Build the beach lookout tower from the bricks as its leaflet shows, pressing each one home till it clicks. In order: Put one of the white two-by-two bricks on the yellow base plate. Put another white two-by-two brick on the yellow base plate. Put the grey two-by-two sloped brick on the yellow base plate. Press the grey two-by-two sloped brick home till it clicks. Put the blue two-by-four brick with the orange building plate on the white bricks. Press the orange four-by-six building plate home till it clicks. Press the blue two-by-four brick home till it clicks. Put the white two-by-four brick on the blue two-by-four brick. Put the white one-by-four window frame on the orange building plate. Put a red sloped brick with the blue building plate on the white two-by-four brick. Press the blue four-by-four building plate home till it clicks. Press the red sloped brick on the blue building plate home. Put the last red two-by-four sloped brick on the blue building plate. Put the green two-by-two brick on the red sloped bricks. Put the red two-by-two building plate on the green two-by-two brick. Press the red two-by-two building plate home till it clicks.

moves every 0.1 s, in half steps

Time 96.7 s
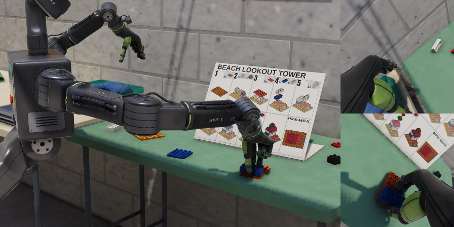C514 R560633606500600500551500586026t516526624i524567625m506568624r490543556l478542551e483577551 L460577783500600500428500431096t515512623i521394624m504394625r487393622l472396602e377567781

R498490498
R500480498
R498474498
R498480500
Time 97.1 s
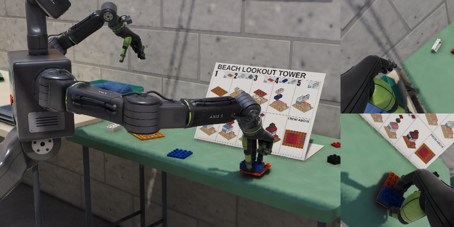C514 R560630605500600500551500586027t516526624i524568625m506568624r490543556l478542551e483576550 L460577783500600500428500431096t515512623i521394624m504394625r487393622l472396602e377567781

R498490500
hold
hold
R488486514
R472476532502498498500e495484491
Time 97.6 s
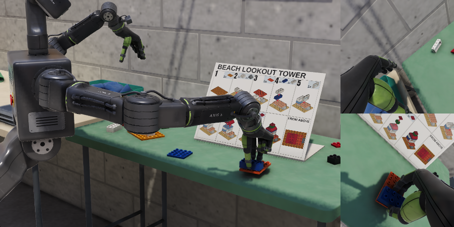C514 R559628606500600500551500586027t516526624i524568625m506568624r490543556l478542551e483576550 L460577783500600500428500431096t515512623i521394624m504394625r487393622l472396602e377567781

R455476553500494498500t501517496
R440482571500490500500
R432486582500484502500
R429490586502476502500
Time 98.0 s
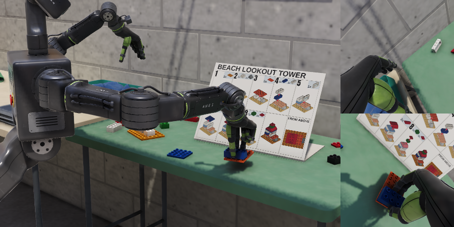C514 R548625621500600500544500590027t516526624i524567625m506568624r490543556l478542551e482573549 L460577783500600500428500431096t515512623i521394624m504394625r487393622l472396602e377567781

R430492584502472500500
R427494585500468500500e518494523
R428494583500466500500e523494532
R430492584502466502500e524500536
